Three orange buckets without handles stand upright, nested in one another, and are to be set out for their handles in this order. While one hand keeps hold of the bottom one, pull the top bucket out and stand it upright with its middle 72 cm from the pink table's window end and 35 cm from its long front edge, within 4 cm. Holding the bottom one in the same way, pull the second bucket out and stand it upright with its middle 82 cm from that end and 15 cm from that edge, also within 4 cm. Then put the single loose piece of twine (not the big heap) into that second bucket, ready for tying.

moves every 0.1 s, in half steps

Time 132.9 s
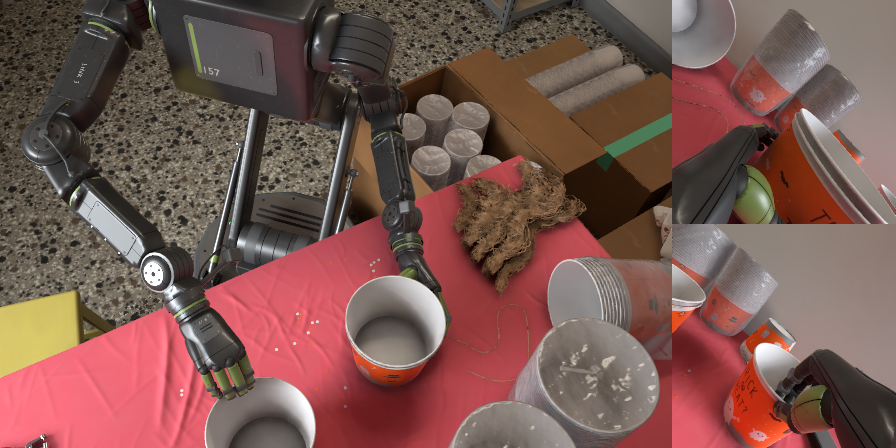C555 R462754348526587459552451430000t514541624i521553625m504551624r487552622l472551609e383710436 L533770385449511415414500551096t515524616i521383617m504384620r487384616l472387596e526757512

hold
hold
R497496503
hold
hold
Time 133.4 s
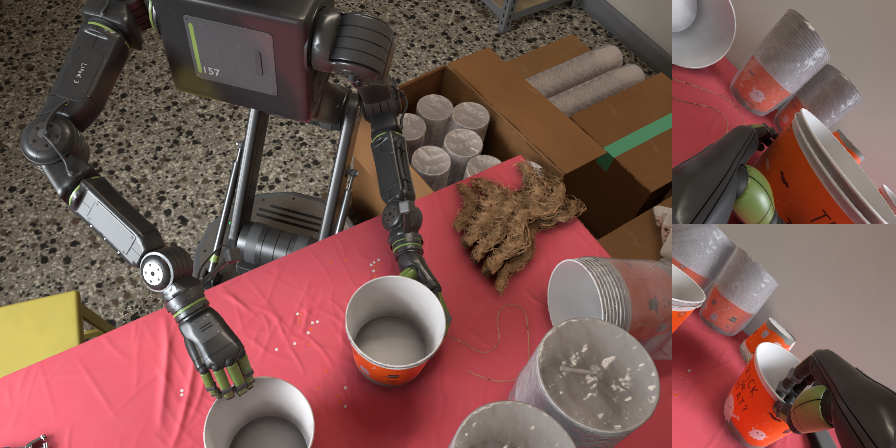C555 R462754348526587459552451430000t514541624i521553625m504551624r487551622l472551609e382710436 L533770385449511415414500551096t515524616i521383617m504384620r487384616l472387596e526757512

hold
hold
Rt501515494
Rt501508497i499494497m500499499r501498499 Lt500501500l500499499
Rt500501500i500499500m500499500r500499500 Lt500503499i500497498m500496497r500496497l499496497
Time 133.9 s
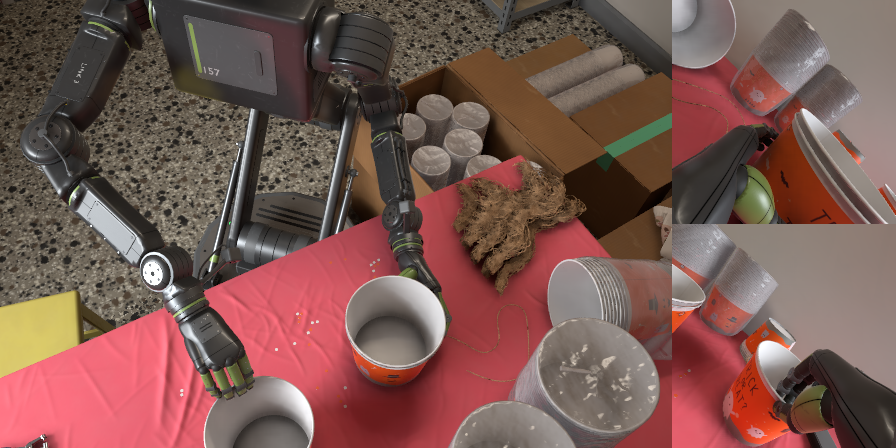C555 R462754348526587459552451430000t515541624i521553625m504551624r487551622l472551609e383710436 L533770385449511415414500551096t515524616i521383617m504384620r487384616l472387596e526757512

Rt500498500i500502500m500502500r500502500l500502500 Lt500506497i500494496m500492495r500492494l499495496
Rt500496500i500503500m500504500r500504500l500504500 Lt500507496i500493495m500491494l499492492
Rt500491500i500511501m500511501r498516501l500510500 Lm500494495r500494495
Rt500486500i500512500m500512501r501512500l500514500 Lt500502498
Rt500490500i500509499m500510501r501508499l500510500
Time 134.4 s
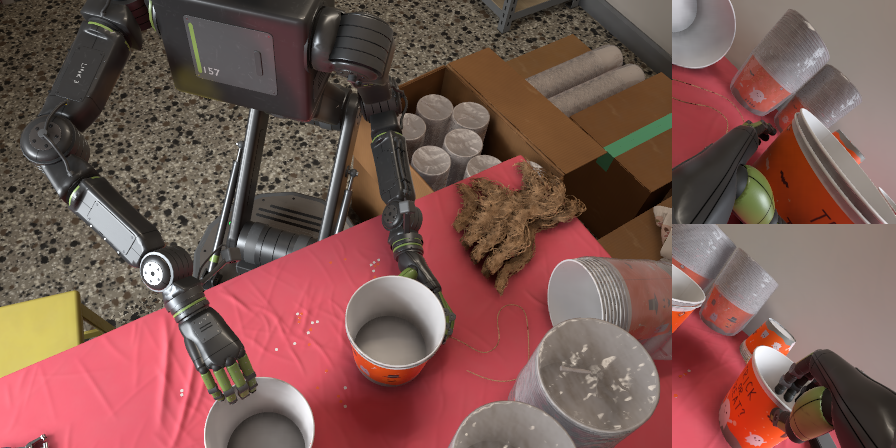C555 R462754348526587459552451430020t515529624i521565626m504563625r487565622l472562610e382710436 L533770385449511415414500551096t515532611i521375612m504375612r487375609l471379588e526757512

Rt500495500i500503499r501503499l501507500
Rl500505500
hold
hold
hold
R500492503
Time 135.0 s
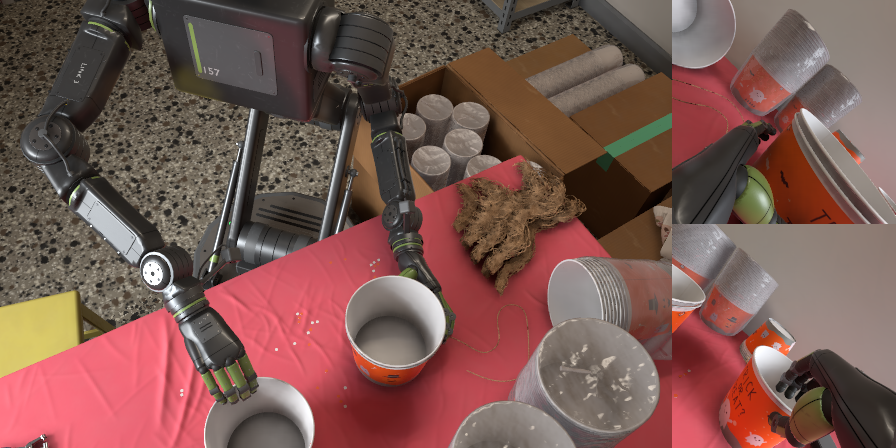C555 R462754348526587459552451430024t515527624i521567625m504566625r487567622l472569609e382710436 L533770385449511415414500551096t515532611i521375612m504375612r487374609l471379588e526757512

R498480504
R499468506
R506462513501500502500
R522464526501498504500
R548474543502494506500
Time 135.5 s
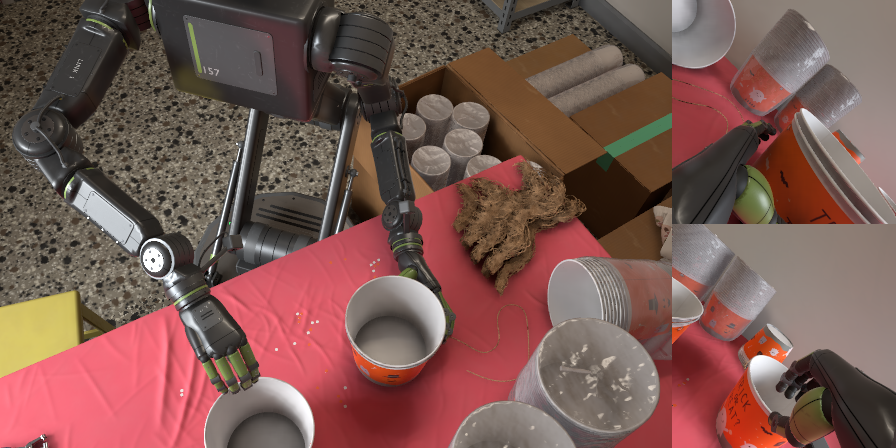C555 R464746350525588459553452430024t515527624i521567625m504566625r487567622l472569609e381705435 L533770385449511415414500551096t515532611i521375612m504375612r487374609l471379588e526757512

R568484558505492509500
R575486563506490511500
R573484564507484512500
R570486564510480512500e535470486
R570486567512476508500e540484488
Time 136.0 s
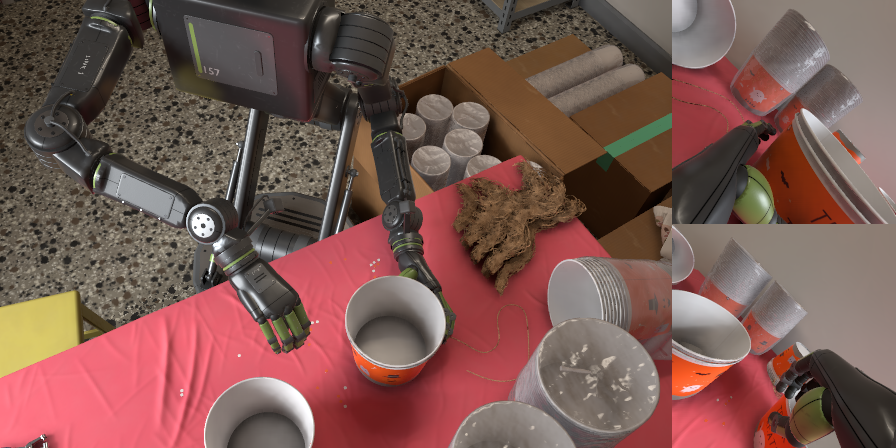C555 R482743365521592466564461433024t515527624i521567625m504566625r487567622l472569609e390700432 L533770385449511415414500551096t515532611i521375612m504374612r487374609l471379588e526757512

R569488565512472505500e542482489
R572488563511470504500e544474490
R571494561510470502500e549482491
R566494555509472498500
R555496545506476498500
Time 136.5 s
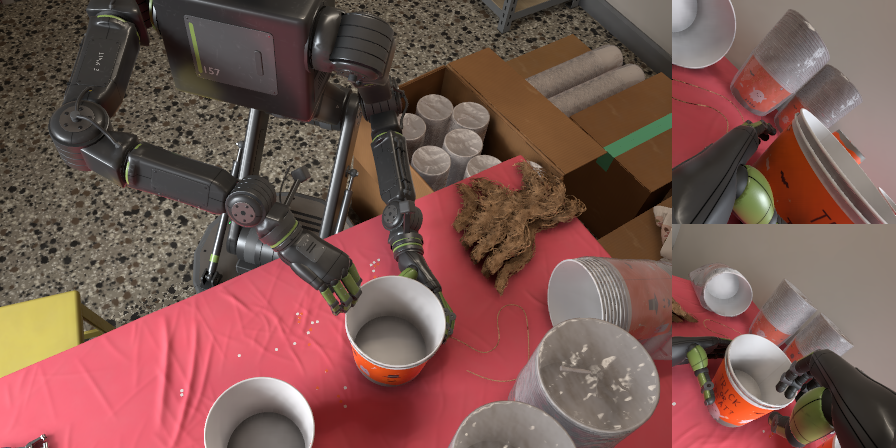C555 R504741384524596483582471451024t515527624i521567625m504566625r487567622l472569609e401696429 L533770385449511415414500551096t515532611i521375612m504374612r487374609l471379588e526757512

R538498531503484497500
R515498516
R501498504500498497500
hold
R497498500500500500500
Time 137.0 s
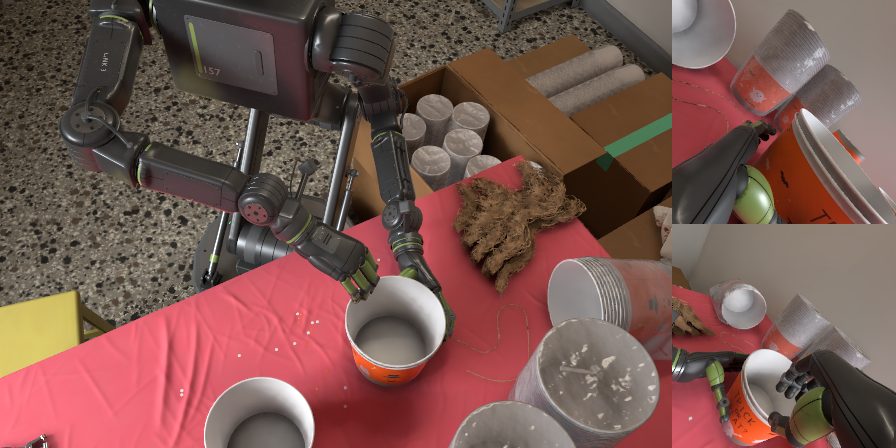C555 R509741388527595487585470457024t515527624i521567625m504566625r487567622l472569609e404696429 L533770385449511415414500551096t515532611i521375612m504374612r487374609l471379588e526757512

hold
hold
R500510500503500503500 L497498500t500499501i500501501r500501501l500501501
R503520500505500509500e521514501 L495500497t500494504i500504502m500501501
R504526499505500512500e525524503 L493500495t500498501i500502501
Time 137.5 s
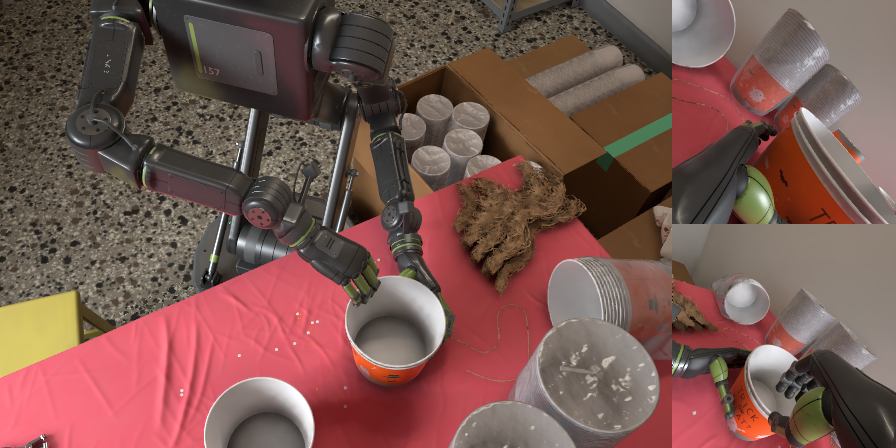C555 R510744388522597489587475456024t515527624i521567625m504566625r487567622l472569609e406697429 L533771384449511415414500551096t515529613i521378613m504375613r487375609l471380589e525757512

R504528499505500509500e525524503 L493500495t500494503i500504502m500502501r500501501
R503524500 Lt500491505i500505503m500503501
R501518502
R498512501 Lt500497502i500502501r500505504l501504504
R498508501 Lt500503498i500499500r500506504l501505505
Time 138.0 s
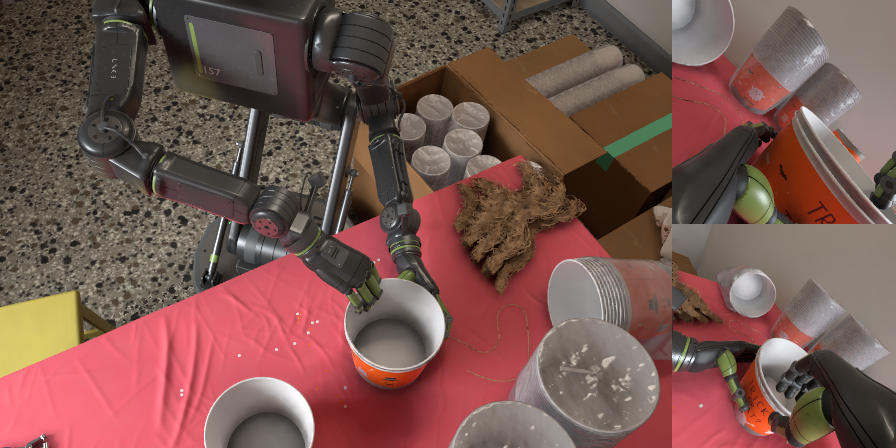C555 R510750388519598491587479456024t515527624i521567625m504566625r487567622l472569609e409701430 L532771384449511415414500551096t515522617i521381615m504378614r487378612l471382591e525758511

R498504501 Li500499500m500500501r500505504
Li500498499r500496497l500497497
Lt500506497i500496498m500498500
Lt500506497l499496496
hold
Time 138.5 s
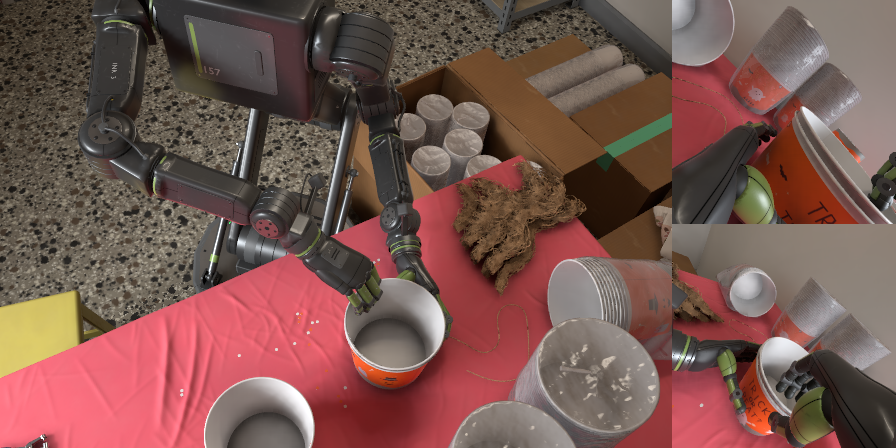C555 R510751388519598491587479456024t515527624i521567625m504566625r487567622l472569609e409702430 L532771384449511415414500551096t515530613i521377613m504376614r487376610l471380589e525758511

hold
Rt500502500i500498500m500498500r500498500l500497500
Rt500504500i500496500m500495500r500495500l500494500
Rt500504500i500495500
Rt500504500i500495500m500495500r500495500l501494500
Rt500503500i500495500m500495500r500495500l501494500
Rt500503500i500495500m500495500r500495500l500494500
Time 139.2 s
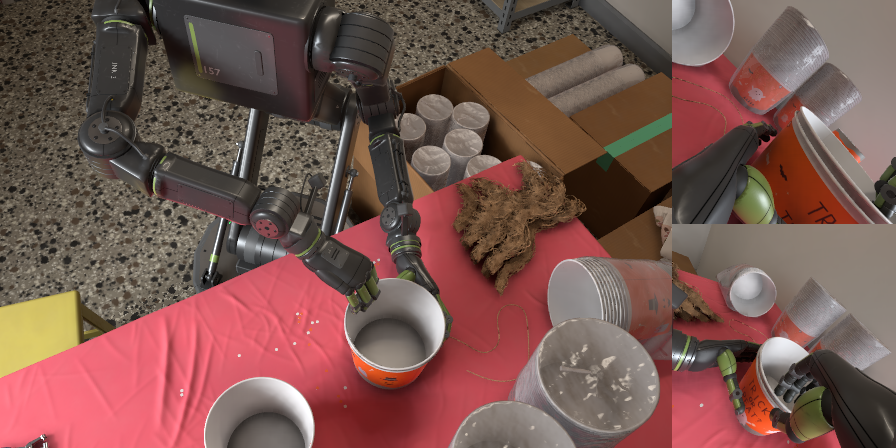C555 R510751388519598491587479456013t515532624i521560625m504559625r487560622l473561610e409702430 L532771384449511415414500551096t515530612i521377613m504376614r487376610l471380589e525758511

Rt500503500i500495500m500495500r500495500l500494500
Rt500503500i500495500m500495500r500495500l500494500
Rt500504500i500494500m500495500r500495500
Ri500494500m500496500r500495500
Rt500504500i500499499
